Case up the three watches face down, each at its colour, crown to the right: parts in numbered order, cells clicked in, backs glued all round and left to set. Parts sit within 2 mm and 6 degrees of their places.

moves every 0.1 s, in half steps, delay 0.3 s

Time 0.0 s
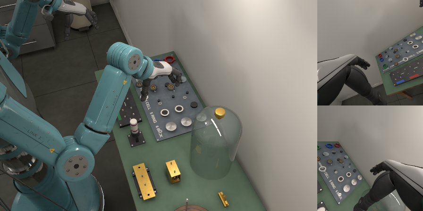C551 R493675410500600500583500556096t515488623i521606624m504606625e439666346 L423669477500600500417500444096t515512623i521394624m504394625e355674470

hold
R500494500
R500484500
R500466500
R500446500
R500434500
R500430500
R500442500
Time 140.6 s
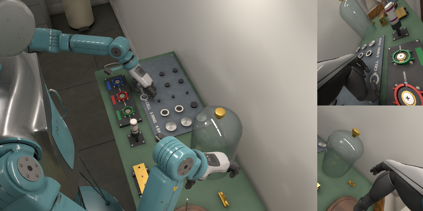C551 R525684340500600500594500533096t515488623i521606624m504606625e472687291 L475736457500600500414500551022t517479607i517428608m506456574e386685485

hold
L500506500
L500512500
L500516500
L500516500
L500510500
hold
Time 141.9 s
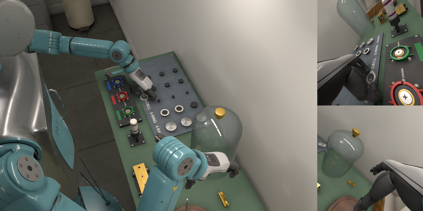C551 R525684340500600500594500533096t515488623i521606624m504606625e472687291 L475740457500600500414500551021t517478607i517429608m506456574e386686484

Lt500498499i501503499m500500497
hold
Lt500496499i500504499m500500497
Lm500500497
Lm500500497
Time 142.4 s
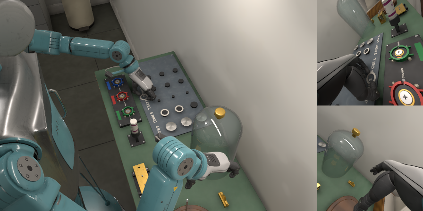C551 R525684340500600500594500533096t515488623i521606624m504606625e472687291 L475740457500600500414500551017t517476606i518432607m506456573e386686484

Lm500500497
L500498500
L500490500m500500497
L498474501
L497452503
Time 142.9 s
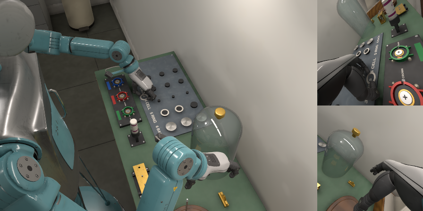C551 R525684340500600500594500533096t515488623i521606624m504606625e472687291 L475740457500600500414500551017t517476607i517432607m506456568e386686484

L477450516498498501500
L444462539494496502500
L417480556489494506500
L407492564487492506500
L413500562487492506500
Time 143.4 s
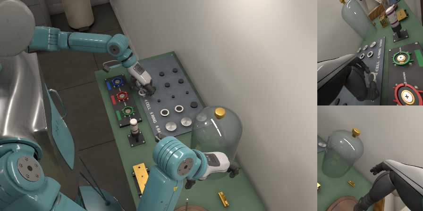C551 R525684340500600500594500533096t515488623i521606624m504606625e472687291 L473731458500600499414500551017t517475607i517432608m506456565e384683488

L422504557489492506500
L442512543492494506500
L468522521
L488522507
L498512501
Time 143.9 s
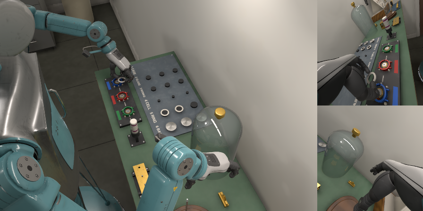C551 R525684340500600500594500533096t515488623i521606624m504606625e472687291 L451729474495599489411501545016t517475607i517432608m506456565e364663497

hold
hold
hold
hold
L500508500
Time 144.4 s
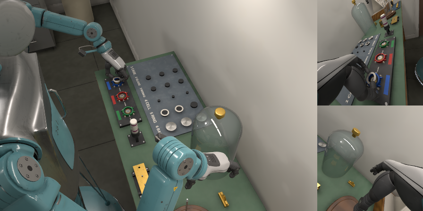C551 R525684340500600500594500533096t515488623i521606624m504606625e472687291 L446733477494599487410500544016t517475607i517432608m506456565e362661497

L500514500
L500512500
L501508502502500499500
L501506502506500498500
L500504500511500494500
L499502498516500492500
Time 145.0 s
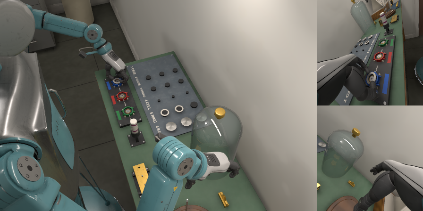C551 R525684340500600500594500533096t515488623i521606624m504606625e472687291 L446735477494599487410500544016t517475607i517432608m506456565e362663496

L497502497516500492500t500498499i500503499m500499499
L499502498511500494500t500499500i500501500m500499500
Lt500501500i500499500m500501500
Lt500502500i500498500m500501501
Lt500503500i500497500
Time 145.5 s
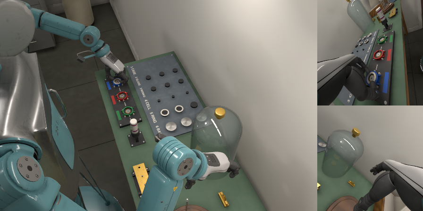C551 R525684340500600500594500533096t515488623i521606624m504606625e472687291 L447735477500600499410500544017t517475607i517432607m506456565e360661496

Lt499503500i499497500
Lt499503500i499497500
Li499497501
Lt500502500
hold
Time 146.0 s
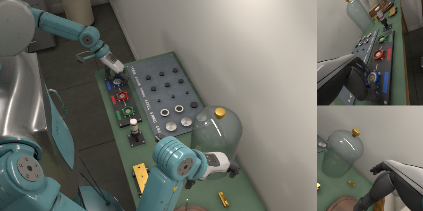C551 R525684340500600500594500533096t515488623i521606624m504606625e472687291 L447735477500600500410501544020t517478606i517430607m506457566e360660497

Lt501500500
Lt500499500m500500503
Lm500500506
L500496500t500499500m500500506
L500484500m500500505
L506472495
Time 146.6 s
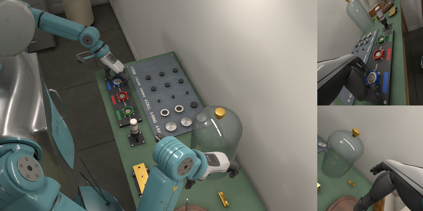C551 R525684340500600500594500533096t515488623i521606624m504606625e472687291 L447736477500600499410501544023t517480606i516427608m506457567e360661496

L528468474501494502500
L555470454501486502500
L575482437500482500500m500500501
L583494431500480500500
L586498428500478500500
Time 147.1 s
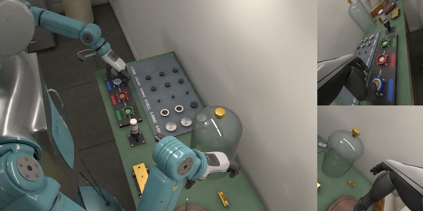C551 R525684340500600500594500533096t515488623i521606624m504606625e472687291 L451730473500600500409500541022t517479606i516427608m506457573e361660497

L588498427500476497500
L586500426500476497500
L585500427500478500500
L583500428500478500500
L582500429502478499500
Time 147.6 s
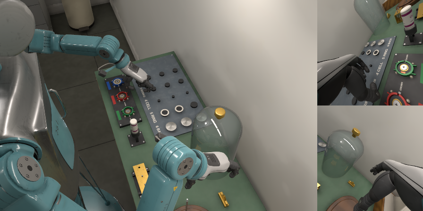C551 R525684340500600500594500533096t515488623i521606624m504606625e472687291 L473728455500600500402500522022t517479606i516427608m506457574e379686485

L568508441502482499500
L551518458502488499500
L528528477
L509530492499498498500
L499520498
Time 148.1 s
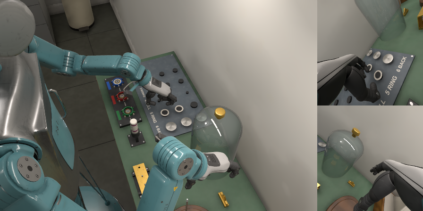C551 R525684340500600500594500533096t515488623i521606624m504606625e472687291 L494730437500600500400500503022t517479606i516427608m506457574e403697466

hold
hold
hold
hold
L500508500
L501514502
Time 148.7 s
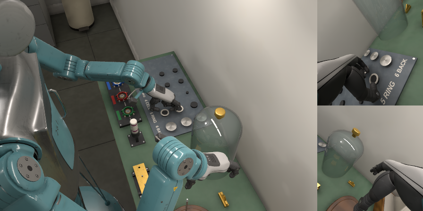C551 R525684340500600500594500533096t515488623i521606624m504606625e472687291 L496734435500600500400500501022t517479606i516427608m506457574e405699462

L500518500
L500516500
L500510500
L500504500
hold
Lt500497500i500503500
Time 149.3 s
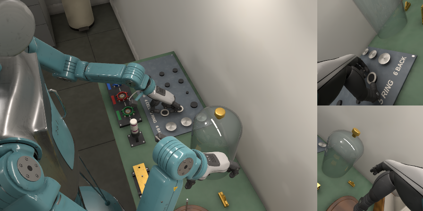C551 R525684340500600500594500533096t515488623i521606624m504606625e472687291 L496738435500600500400500501022t517479606i516427608m506457574e405700462

Lt501495500i501505500
Li501505500
Lt500497500i501505500
Lt499502500i500501499
Lt499499499i500503498m500500498
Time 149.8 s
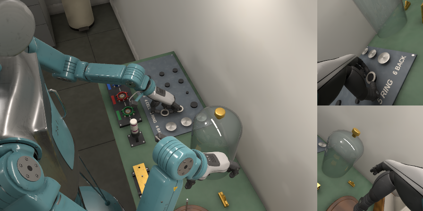C551 R525684340500600500594500533096t515488623i521606624m504606625e472687291 L496738435500600500400500501017t517476606i517431608m506457574e405700462

Lt500498499m500500497
Lt501496499i501503499m500500497
Li501504499m500500497
Lm500500497
Li500504499m500500497
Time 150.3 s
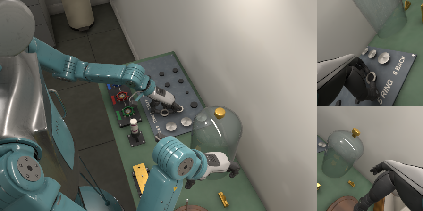C551 R525684340500600500594500533096t515488623i521606624m504606625e472687291 L496738435500600500400500501016t517476606i517432607m506457572e405700462

Lm500500497
L502494499
L500484500m500500497
L494466502
L482454510
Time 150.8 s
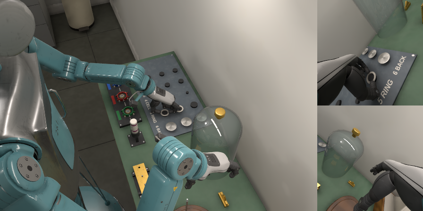C551 R525684340500600500594500533096t515488623i521606624m504606625e472687291 L496738435500600500400500501016t517475607i517432608m506457567e405700462

L451462525496502501500m500499499
L418482542491502502500
L402494551488500502500
L400498552487500500500
L400500552487502500500
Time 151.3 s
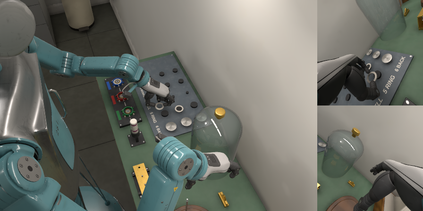C551 R525684340500600500594500533096t515488623i521606624m504606625e472687291 L489729439500600498400500502016t518475607i517432608m506456565e401698466

L402502551488502502500
L409504547490502500500
L424506540490500500500
L452516524
L481524511498500501500
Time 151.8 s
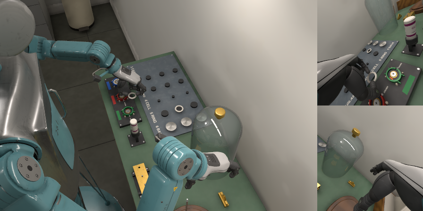C551 R525684340500600500594500533096t515488623i521606624m504606625e472687291 L462729452500599487400500503016t518475607i517432608m506456564e372689481

L495520504
hold
hold
hold
hold
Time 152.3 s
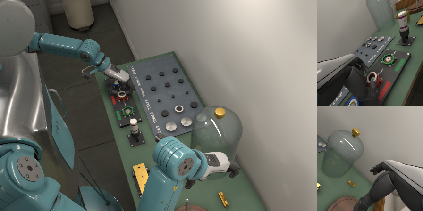C551 R525684340500600500594500533096t515488623i521606624m504606625e472687291 L453733456500599483400500503016t518475607i517432608m506456564e359680485

L500506503494500499500
L501510504490500500500
L499512506490500500500
L501508504
L500506503506500501500
L500504500513500500500
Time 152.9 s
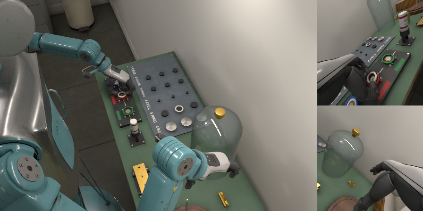C551 R525684340500600500594500533096t515488623i521606624m504606625e472687291 L453734457500598480400500503016t518475607i517432608m506456564e359680485

L500502497518500500500
L500500497518500500500
L502500499513500500500
L503502500504500499500
hold
